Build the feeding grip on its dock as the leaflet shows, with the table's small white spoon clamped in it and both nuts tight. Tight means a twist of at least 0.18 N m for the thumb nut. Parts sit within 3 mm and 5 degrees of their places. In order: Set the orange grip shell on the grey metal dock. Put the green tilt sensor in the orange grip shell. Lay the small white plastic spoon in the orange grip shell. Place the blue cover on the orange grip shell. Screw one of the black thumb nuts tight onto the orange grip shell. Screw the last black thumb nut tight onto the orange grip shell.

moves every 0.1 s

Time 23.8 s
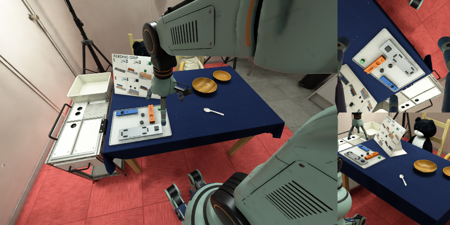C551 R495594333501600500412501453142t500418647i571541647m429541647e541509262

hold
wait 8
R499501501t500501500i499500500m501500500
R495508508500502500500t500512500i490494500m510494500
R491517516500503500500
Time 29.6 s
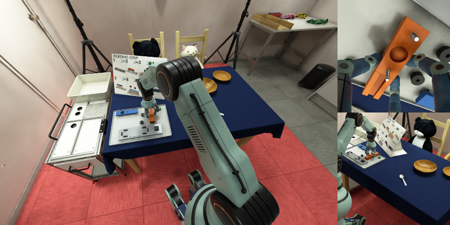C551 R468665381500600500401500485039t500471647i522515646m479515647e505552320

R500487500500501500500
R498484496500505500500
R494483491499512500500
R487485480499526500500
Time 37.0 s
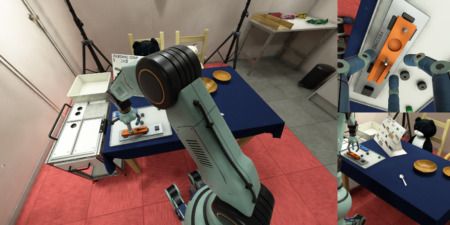C551 R446653347501600500484500599047t500459649i523514646m477513647e498538302

R500493500t500514498
hold
hold
hold
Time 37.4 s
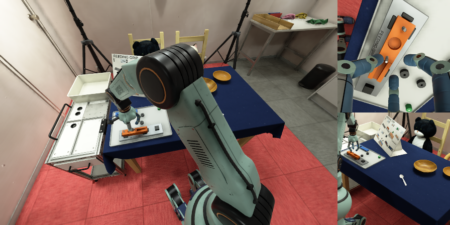C551 R446651347501600500484500599038t500473647i523514646m477513647e499537301

R506499509t500499499i502500500m499501500
R514498519
R521497529t500499500
R526497535m499500500
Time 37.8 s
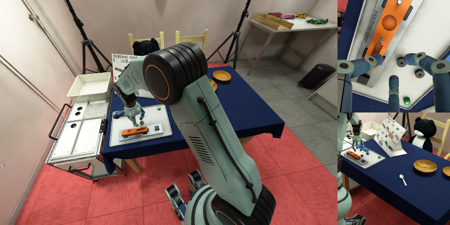C551 R453650357501600500484500599040t500472646i524514646m476514647e502538304

R528497538
R528498539
R528500539
R529501539501500501500
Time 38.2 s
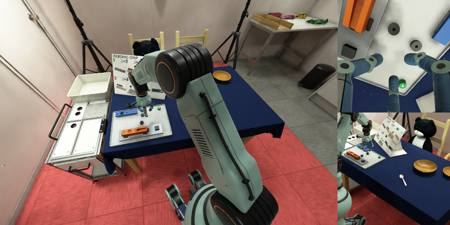C551 R466649374501600499484501599040t500472647i525514646m476514647e507541311

R529502539
R529504538
R527508537
R526511536
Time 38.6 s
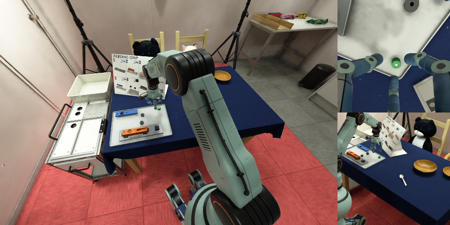C551 R479652390500600500484500599040t500472647i525514646m476514647e511547319

R518515524
R509516512
R502510504
R501504501
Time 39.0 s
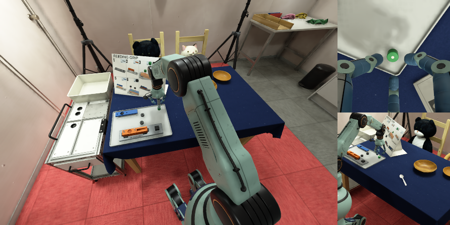C551 R483657395500600500484500599040t500472647i525514646m476514647e513553324

hold
hold
R499506499
R499512498
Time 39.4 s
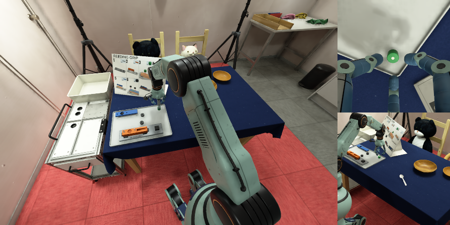C551 R483659395500600500484500599040t500472647i525514646m476514647e513553325

R500514498
R500513499
R500513500
R500511500
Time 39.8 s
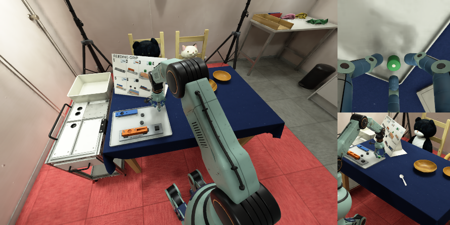C551 R483664395500600500484500599040t500472647i525514646m476514647e512556326

R500506500
hold
hold
Rt500505500i496498500m504498500
hold
